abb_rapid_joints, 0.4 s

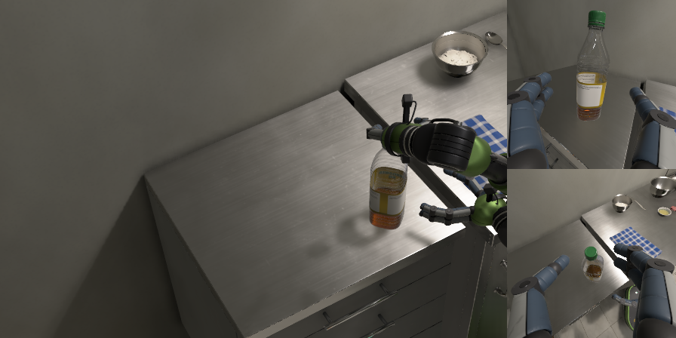R joints -43 36 100 -58 -96 156, 581 -26 372, 23 -79 -57, -96 -28 1, 65, tips 0 -42 145, 12 40 147, -12 41 146. L joints -38 -18 109 88 -15 2, 488 -60 161, 97 -23 0, -23 -97 0, 115, tips 0 67 146, 12 -65 147, -12 -65 147. Torso joints 693. Camera 406 1217 1609, 26 -63 -73, -95 -29 -8
T_ROB_R: MoveAbsJ [-42.6,35.8,99.6,-58.5,-96.2,155.8], vmax, fine, tool0;
T_ROB_R: g_MoveTo 64.8;
T_ROB_R: Set_thumb [0.0,-41.6,145.4];
T_ROB_R: Set_index [11.5,40.0,146.7];
T_ROB_R: Set_middle [-11.5,40.6,146.3];
T_ROB_L: MoveAbsJ [-38.2,-18.2,108.6,88.0,-15.2,1.8], vmax, fine, tool0;
T_ROB_L: g_MoveTo 114.9;
T_ROB_L: Set_thumb [0.0,66.6,145.6];
T_ROB_L: Set_index [11.5,-65.2,146.7];
T_ROB_L: Set_middle [-11.5,-65.5,147.1];
Set_torso [693.4];

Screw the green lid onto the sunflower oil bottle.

T_ROB_R: MoveAbsJ [-42.6,35.6,99.9,-58.4,-96.2,155.7], vmax, fine, tool0;
T_ROB_R: g_MoveTo 65.2;
T_ROB_R: Set_thumb [0.0,-42.0,145.4];
T_ROB_R: Set_index [11.5,40.6,146.7];
T_ROB_R: Set_middle [-11.5,40.7,146.2];
T_ROB_L: MoveAbsJ [-38.5,-17.9,108.3,88.1,-14.9,1.7], vmax, fine, tool0;
T_ROB_L: g_MoveTo 115.9;
T_ROB_L: Set_thumb [0.0,67.0,145.7];
T_ROB_L: Set_index [11.5,-64.9,146.5];
T_ROB_L: Set_middle [-11.5,-65.0,146.9];
